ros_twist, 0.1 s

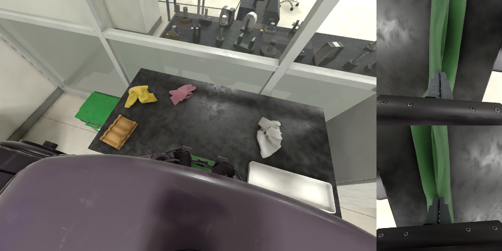R 289 -82 840, 29 -1 -96, 96 -3 29, 2. L 295 75 840, 29 0 -96, -96 3 -29, 2. Base. Head 15 62. Camera 115 17 1558, 45 12 -88, 26 -97 0

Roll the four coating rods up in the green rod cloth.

right_twist: {linear: {x: -0.011, y: -0.001, z: -0.004}, angular: {x: 0.01, y: -0.04, z: 0.00}}
right_gripper: {position: 0.000}
left_twist: {linear: {x: -0.011, y: 0.000, z: -0.011}, angular: {x: -0.03, y: -0.05, z: 0.02}}
left_gripper: {position: 0.000}
cmd_vel: {linear: {x: 0.000, y: 0.000}, angular: {z: 0.00}}
head: {pan: 0.00, tilt: 0.00}
